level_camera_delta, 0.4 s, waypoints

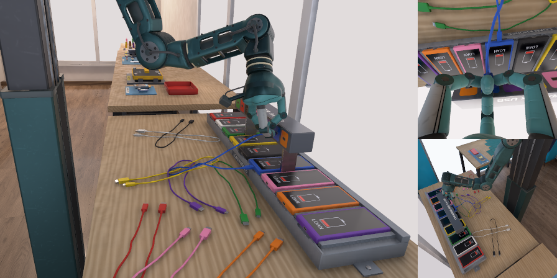R 169 262 733, 34 94 9, 35 -21 91, 20, tips 0 -14 137, 17 10 139, 18 -10 119. Base. Camera 412, 2 36 93, 100 -4 0

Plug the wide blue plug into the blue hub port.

R510500503500500499486t500520482i470482470m500500501 B500500500
